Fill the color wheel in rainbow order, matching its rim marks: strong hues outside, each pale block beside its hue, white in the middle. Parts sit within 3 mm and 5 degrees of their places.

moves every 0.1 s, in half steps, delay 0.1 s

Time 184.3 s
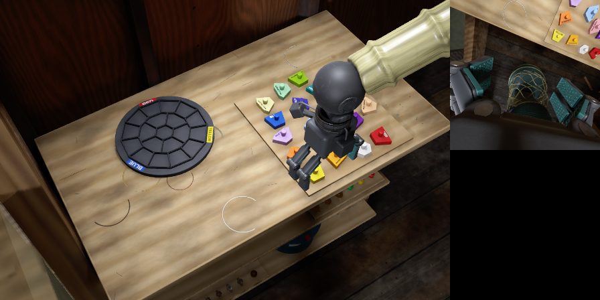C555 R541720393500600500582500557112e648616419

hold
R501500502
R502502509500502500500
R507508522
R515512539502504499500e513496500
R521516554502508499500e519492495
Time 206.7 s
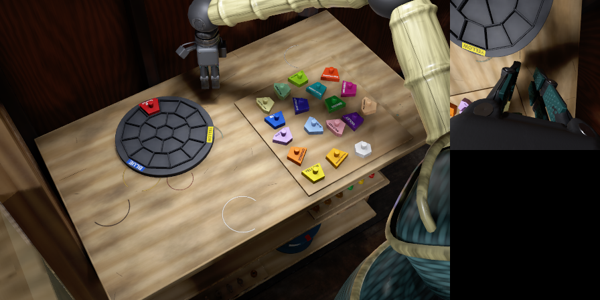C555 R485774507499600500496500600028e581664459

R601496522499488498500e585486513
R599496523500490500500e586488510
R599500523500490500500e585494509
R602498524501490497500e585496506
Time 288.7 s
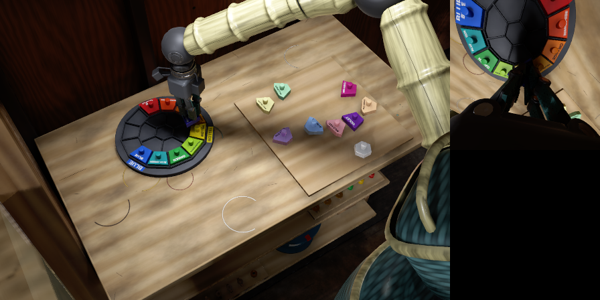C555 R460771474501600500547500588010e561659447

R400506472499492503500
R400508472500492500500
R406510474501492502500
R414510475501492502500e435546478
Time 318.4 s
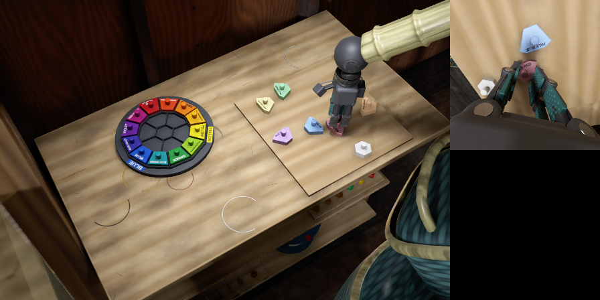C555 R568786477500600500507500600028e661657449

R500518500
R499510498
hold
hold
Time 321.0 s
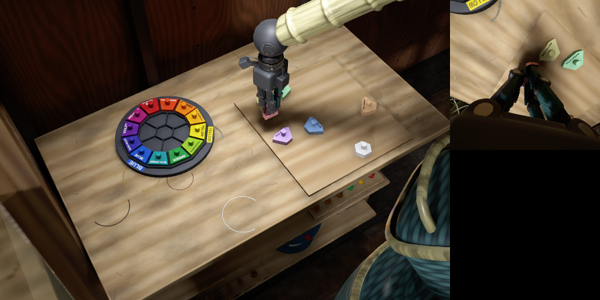C555 R514771480501600500571499570010e602643449

R393500509501544502500
R393500506501544502500e400514487
R395500507501544502500
R396502509501544502500
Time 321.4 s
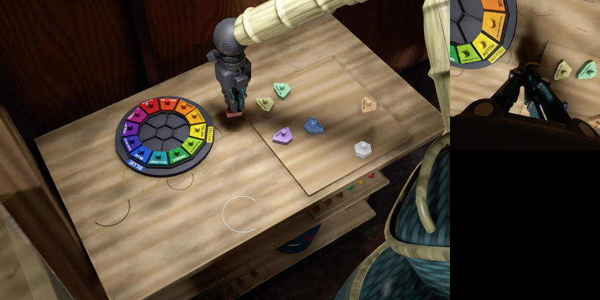C555 R490771482501600500590499543010e579646445

R393504508501542502500
R395504507501542502500e406534481
R396506509501544502500e409540481
R396508509501544502500e409544479
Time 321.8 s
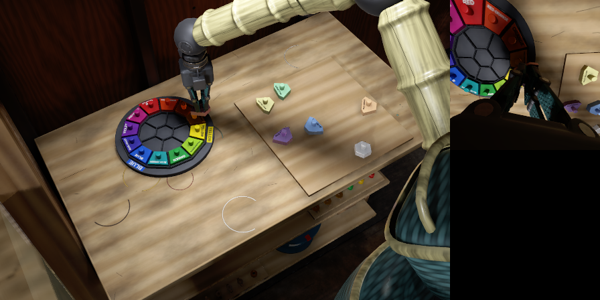C555 R467772484500600500599500512010e557653441

R399508507501540502500e411546477
R409510507503536501500e421548478
R428510507503528501500
R449510507501520502500
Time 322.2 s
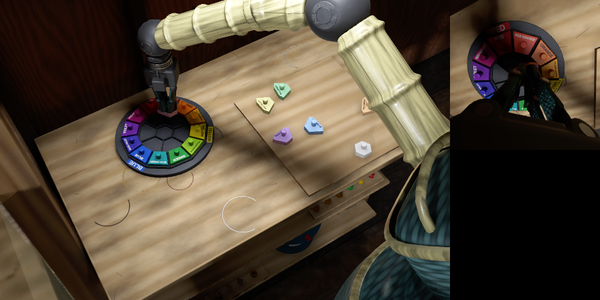C555 R446774485501600500598499482010e540664436

R470506505501512502500
hold
hold
hold
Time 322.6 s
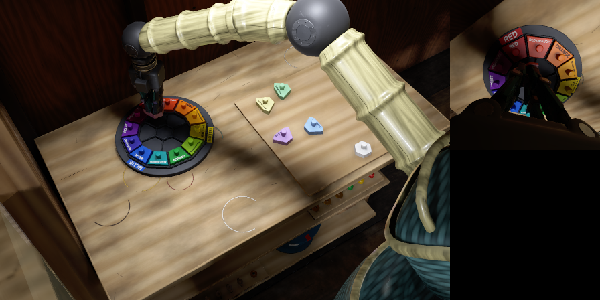C555 R440775486500600500597500475010e537667435

hold
R499522498500498500500
R499542498500496500500
R500544500500496500500
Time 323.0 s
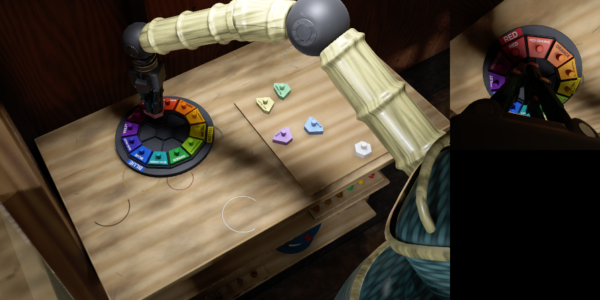C555 R440778485500600500597500476010e536669436

R500534500
R501520497
R499514498
R500508500
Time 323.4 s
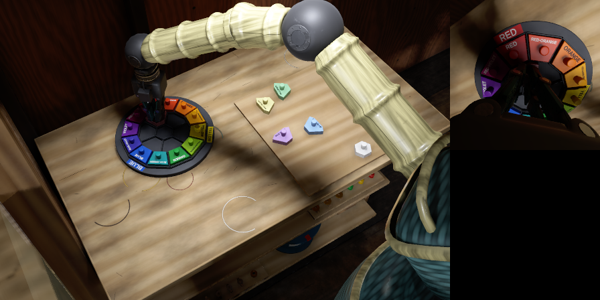C555 R440785485500600500597500478010e534672437

hold
hold
hold
R500500500500500500512
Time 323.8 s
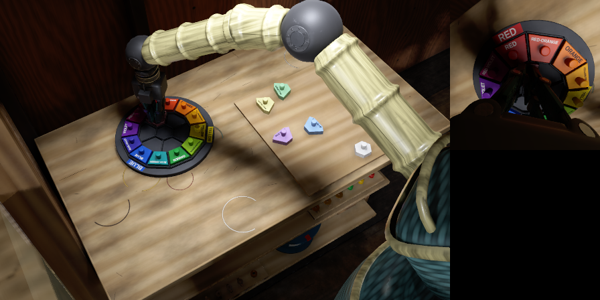C555 R440786485500600500597500478010e534672437

hold
hold
hold
R500494500
R500466500
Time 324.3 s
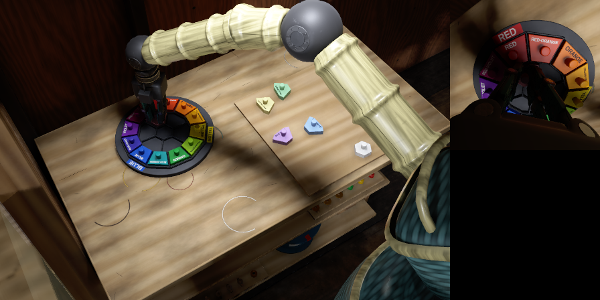C555 R440786485500600500597500478022e534672437

R506440498500498500506e519468497
R539446501500492500500
R574470506500486500500
R595486506500484500500
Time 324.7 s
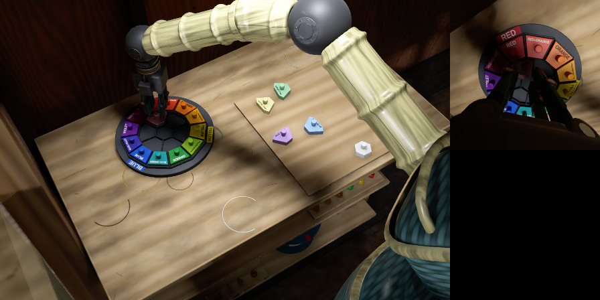C555 R446776486500600500598500482028e543662437

R604490505499484498500
R606492504499482498500e585456523
R605494507499482498500e588462524
R608496508499482498500e587464519
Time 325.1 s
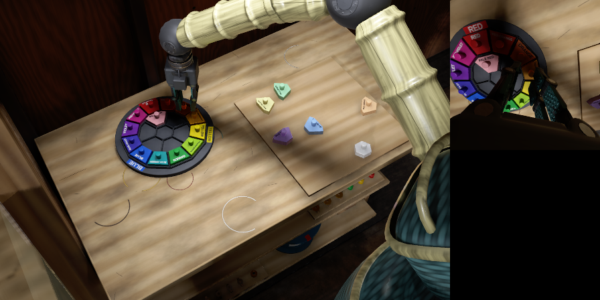C555 R468774487500600500600500495028e561651442

R607494506499482498500e586466515
R606494504500484500500e588470514
R605496507499484498500
R605498507499482498500
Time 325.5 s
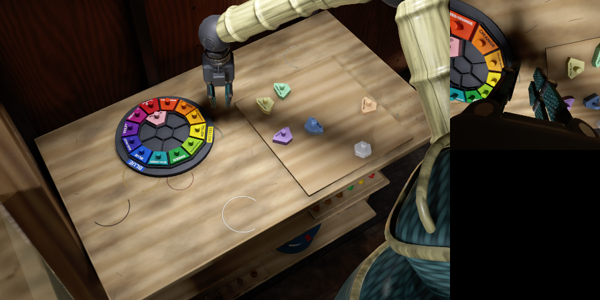C555 R492774488499600501600501508028e581644445

R605498507499482498500
R607498506499482498500e592484509
R607498506499482498500e595488506
R605500507499484498500e593490503
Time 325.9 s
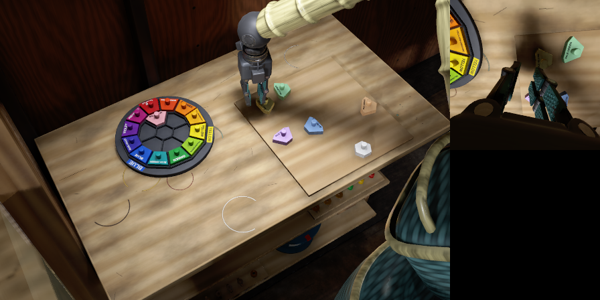C555 R516773490499600500598501522028e602641446

R605500507501484497500e594494500
R605498507502482499500
R607500506500482500500
R607500506499484498500
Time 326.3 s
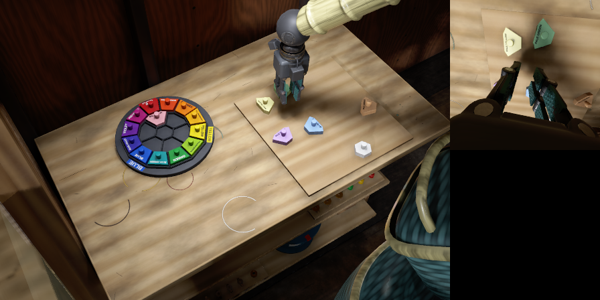C555 R539773492499600500594501535028e624640446

R605502507499484498500e594506490
R605502507501482497500e598512488
R607504506501482497500e595514485
R605504507499484498500e595514480
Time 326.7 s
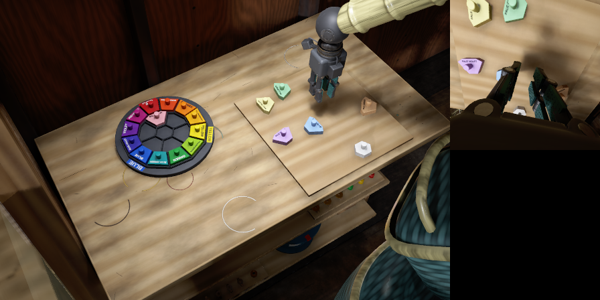C555 R563774493499600500588500547028e646642443

R603504506499484498500e591516478
R595506506501482497500e584518478
R585508506501484497500
R565508505502486499500
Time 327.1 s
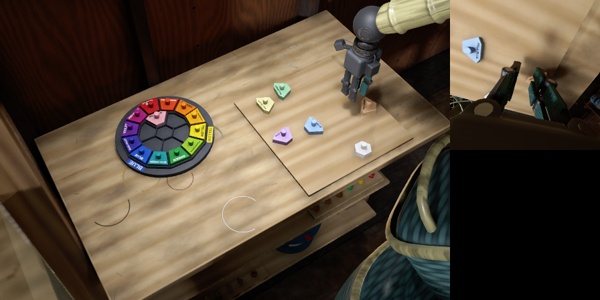C555 R585776494499600500581501558028e665647438

R543506503502490499500
R520502501
hold
R500498500499500498500
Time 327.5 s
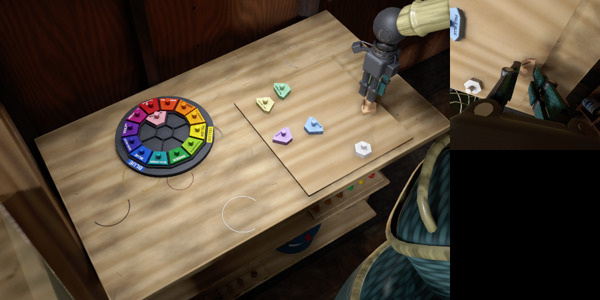C555 R593777495499600500578500563028e670648437

hold
hold
hold
hold
hold
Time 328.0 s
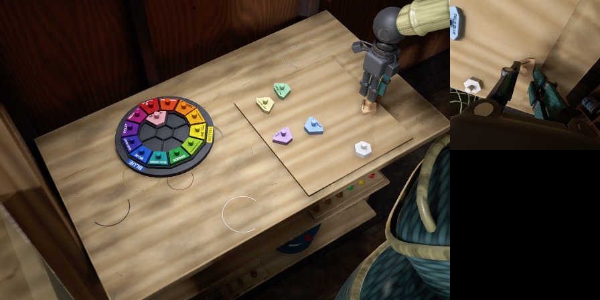C555 R593777495500600500578500563028e670648437

R497498499
hold
hold
hold
R499522498e498510511
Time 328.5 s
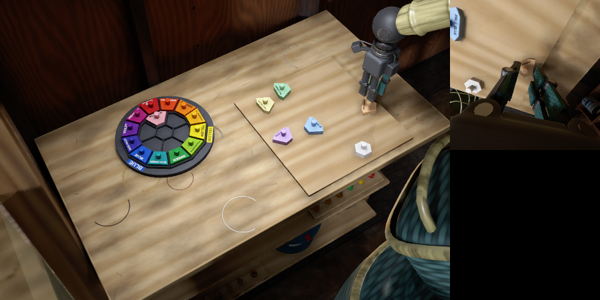C555 R593777495500600500578500563028e669648437

R499544498e490518521
R499548498e488516522
R499536498e491512518
R499520498e493508512
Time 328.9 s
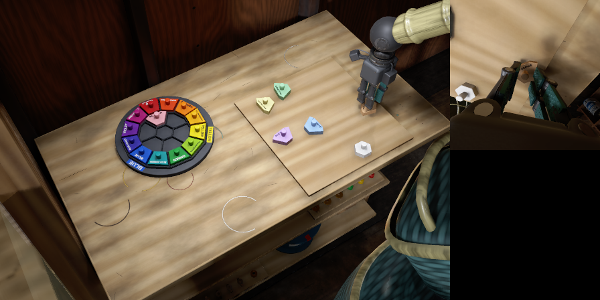C555 R592786495500600500578500563028e667651441

R500514500e494506506
Re498502501
hold
hold
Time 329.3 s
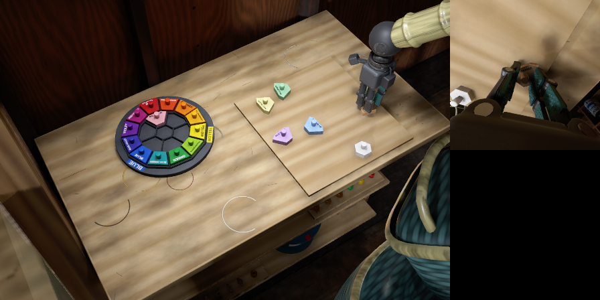C555 R593788495500600500578500563028e666652442

hold
R499500498500500500472
hold
hold
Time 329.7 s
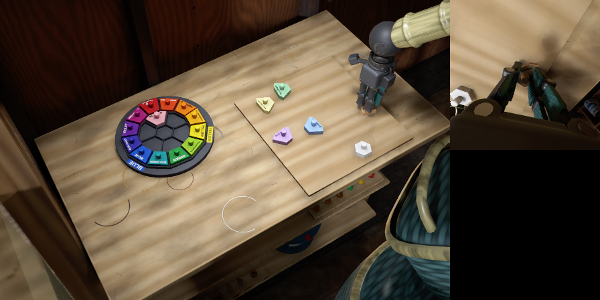C555 R592788495500600500578500563010e666652442

hold
R500492500
R500458500e514486481
R492426498500502500500e517472467
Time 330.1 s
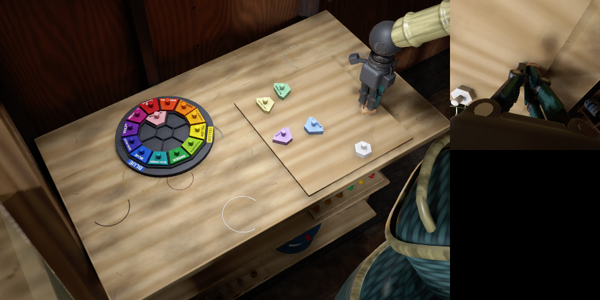C555 R593785495500600500578500563010e668650440

R462432494500510500500e482468483
R429460494501520497500e441468505
R406480495499532498500
R397486493500540500500
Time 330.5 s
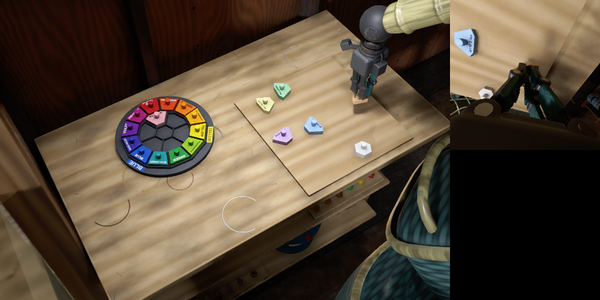C555 R579774494501600500586499551010e657643440

R394486491501542502500
R392490490501544502500e397476511
R392492492499544503500
R395494493499544503500
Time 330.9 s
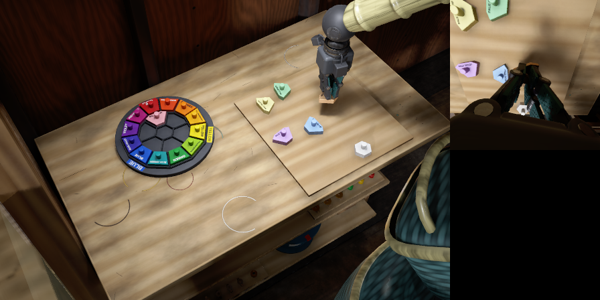C555 R556772492501600500598499520010e632637442

R395494493501544502500
R392496492501544502500e390490496
R392498492501544502500e396496495
R395498493501544502500e395500490
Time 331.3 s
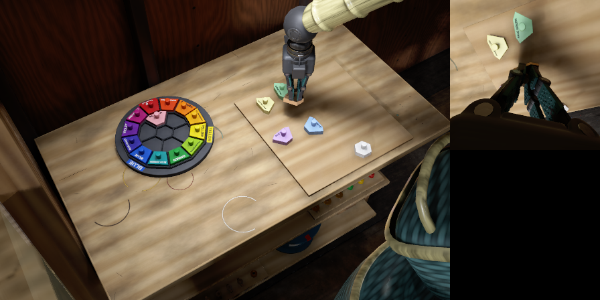C555 R532771490501600500599499487010e607634441

R394498491501544502500e395502486
R394498491501542502500e396506485
R395500493500542500500e397510482
R395502493500544500500e400514480
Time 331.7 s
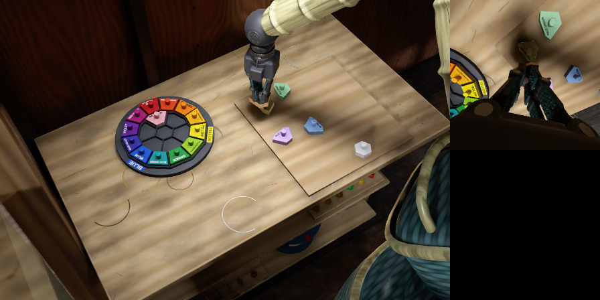C555 R509771488501600500590499455010e583635437

R394502491501544502500
R395502493501542502500
R396504495501542502500
R395504493501544502500e411532475
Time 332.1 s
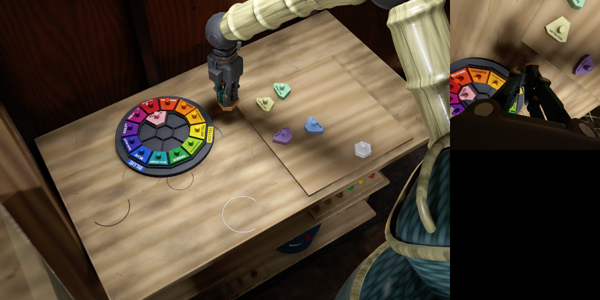C555 R485772487500600500570499429010e561640431

R395506493501544502500e414536475
R397508494501542502500e413540474
R405508494501538502500e421540475
R416510493501532502500e434540479
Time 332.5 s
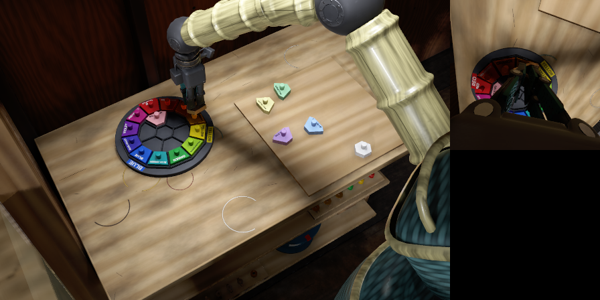C555 R462773485500600500544500410010e543649425

R437510496501524502500e452534486
R458508499500514500500e470524491
R480502499500508500500e486512497
hold
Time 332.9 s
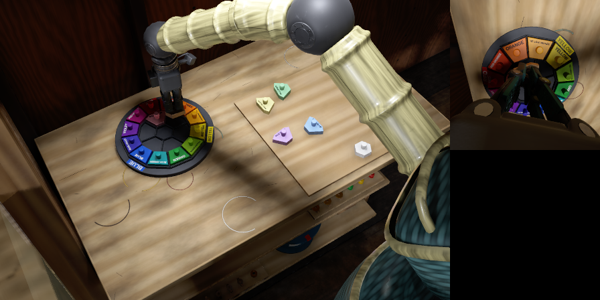C555 R452775484500600500532500405010e535655423

hold
hold
hold
hold
R503500501
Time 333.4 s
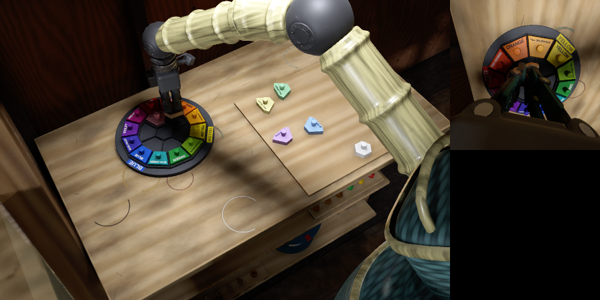C555 R452775484500600500531500405010e535655423

R503502501
hold
hold
hold
R498522501500498500500
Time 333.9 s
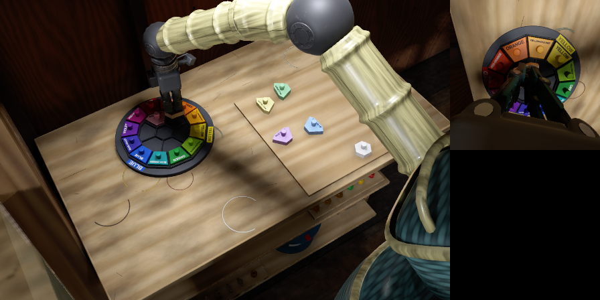C555 R453775484500600500531500405010e535655424

R497544499500496500500
R497548499
R500534500
R502522499
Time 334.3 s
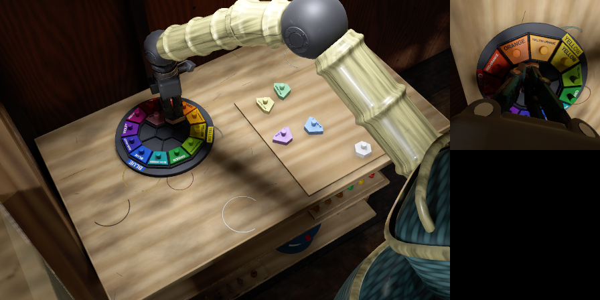C555 R452783485500600499533499406010e532660425

R502514499
R500506500
hold
hold
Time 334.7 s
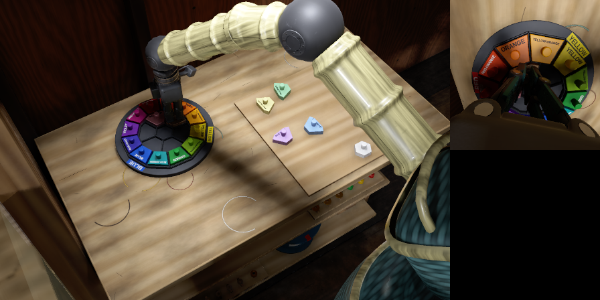C555 R452786485500600500533500406010e532661426

R500500500500500500512
hold
hold
R500500500
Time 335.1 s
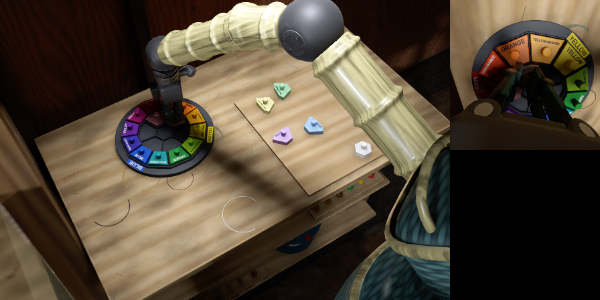C555 R452786485500600500533500406022e532661426

R500482500
R500450500
R519438504500502500506
R553454511500506500500e543454500
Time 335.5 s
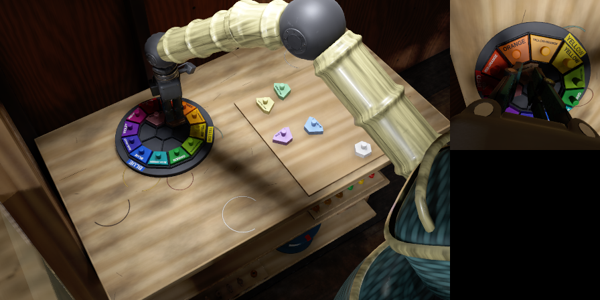C555 R453779485500600500533500406022e535656424

R580476516500508500500e553452508
R594486519500508500500e558454507
R599488519500510500500e559458509
R600492520500510500500e559462509
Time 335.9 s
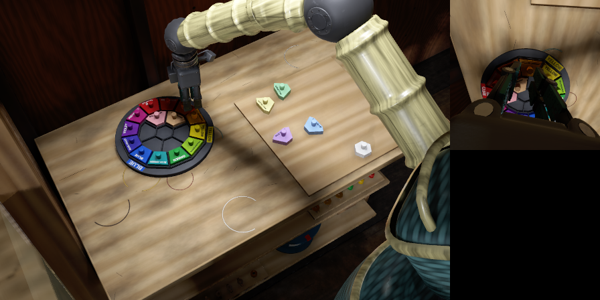C555 R471774488499600500527500404028e547645426

R601496522499510498500e557466510
R601498519499510498500e555470511
R601500519502508499500e555472511
R600504520501508497500
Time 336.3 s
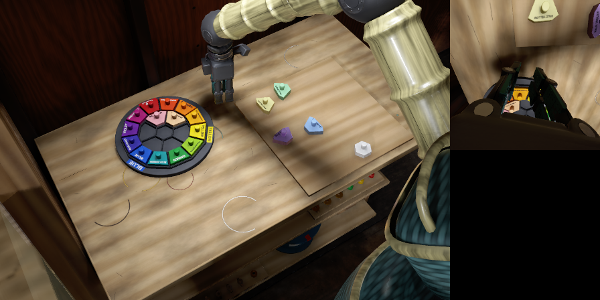C555 R493774493499600500520500402028e560638428

R595508521499510498500
R587510519500510500500
R571510513500508500500
R549510508499506498500
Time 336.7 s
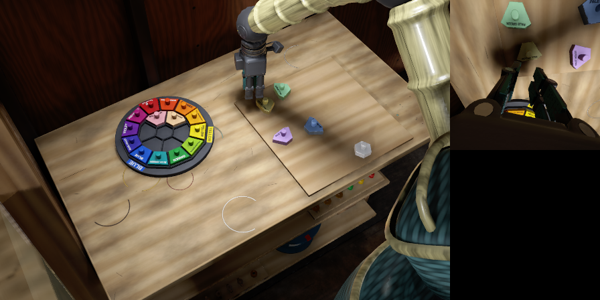C555 R513776497499600500513500401028e570635431

R526510507
hold
R502500499
hold
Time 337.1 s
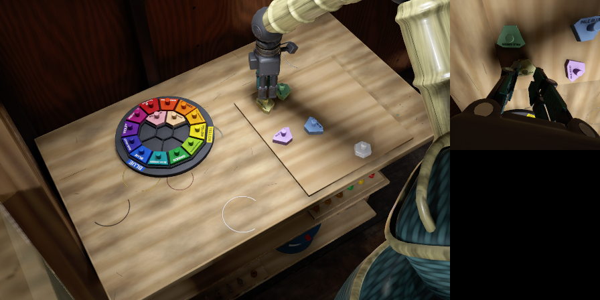C555 R519777499500600500511500401028e571635431

hold
hold
R497520499e497512509
R494542499e488522518
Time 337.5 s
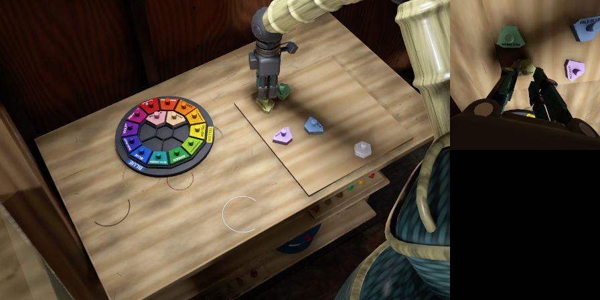C555 R518779498500600500511500401028e571636432

R497546499e485524517
R499536498e489518512
R501522497e494512509
R500514500e496508505
